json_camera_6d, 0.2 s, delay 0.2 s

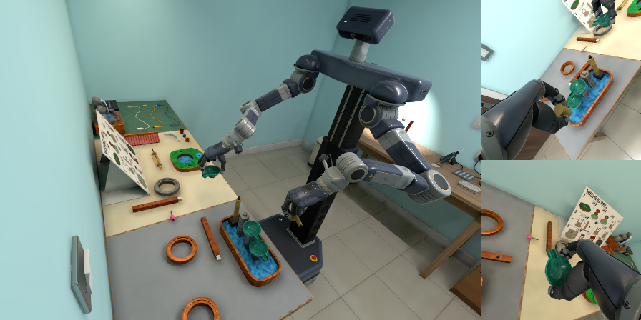R -121 45 994, -14 83 55, -99 -8 -13, 61, tips 15 7 124, 24 83 125, 6 83 125, -10 42 58, -22 41 52. L 177 177 771, -14 83 55, 98 5 17, 16, tips 14 -30 124, 24 -60 126, 6 -62 125, -10 -43 56, -22 -42 51. Base. Camera 789, 14 -83 -55
{"right": {"position": [-0.121, 0.045, 0.994], "rotation": [0.059, 0.557, -0.828, -0.988, -0.083, -0.126], "gripper": 0.061, "thumb": [0.015, 0.007, 0.124], "index": [0.024, 0.083, 0.125], "middle": [0.006, 0.083, 0.125], "ring": [-0.010, 0.042, 0.058], "little": [-0.022, 0.041, 0.052]}, "left": {"position": [0.177, 0.177, 0.771], "rotation": [-0.115, -0.562, 0.819, 0.983, 0.053, 0.174], "gripper": 0.016, "thumb": [0.014, -0.030, 0.124], "index": [0.024, -0.060, 0.126], "middle": [0.006, -0.062, 0.125], "ring": [-0.010, -0.043, 0.056], "little": [-0.022, -0.042, 0.051]}, "base": [0.000, 0.000, 0.000]}

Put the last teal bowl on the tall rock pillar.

{"right": {"position": [-0.081, 0.033, 0.936], "rotation": [0.318, 0.562, -0.764, -0.938, 0.067, -0.341], "gripper": 0.046, "thumb": [0.015, 0.013, 0.124], "index": [0.023, 0.078, 0.125], "middle": [0.006, 0.080, 0.124], "ring": [-0.010, 0.042, 0.057], "little": [-0.021, 0.041, 0.053]}, "left": {"position": [0.177, 0.177, 0.771], "rotation": [-0.115, -0.563, 0.819, 0.983, 0.052, 0.174], "gripper": 0.001, "thumb": [0.016, -0.041, 0.121], "index": [0.023, -0.052, 0.124], "middle": [0.006, -0.058, 0.124], "ring": [-0.010, -0.043, 0.056], "little": [-0.021, -0.042, 0.051]}, "base": [0.000, 0.000, 0.000]}
